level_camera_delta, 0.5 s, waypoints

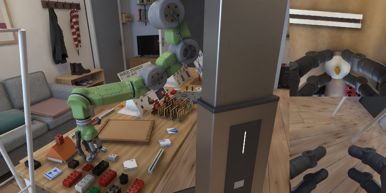R 557 641 1207, -3 42 91, 79 -55 28, 29, tips 18 -23 147, 18 22 147, -18 22 147, -18 -22 147. L -264 497 694, 0 100 0, 87 0 -48, 10, tips 19 12 145, 18 -14 145, -18 -16 146, -18 15 146. Base. Camera 1278, -2 34 94, 100 7 0

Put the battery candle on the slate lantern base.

R500500500500500500501t500500500i500500500m500500500r500500500 L501488500500500500490t499493496i500511495m500514495r500485494 B500500500
